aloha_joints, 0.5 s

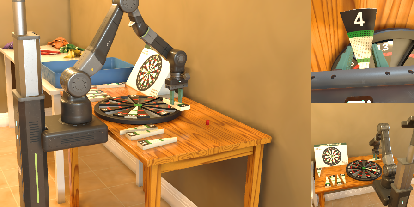R joints 0 41 87 0 51 82, 559 -61 93, 0 0 -100, -99 -15 0, 40. Torso joints 446. Base. Camera -553 -1919 700, 45 85 -28, 88 -47 2
[-0.008, 0.724, 1.525, -0.001, 0.888, 1.424, 0.36, 0.446, 0.000, 0.000, 0.000]

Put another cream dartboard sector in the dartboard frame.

[-0.168, 0.681, 1.635, -0.002, 0.825, 1.207, 0.27, 0.446, 0.000, 0.000, 0.000]
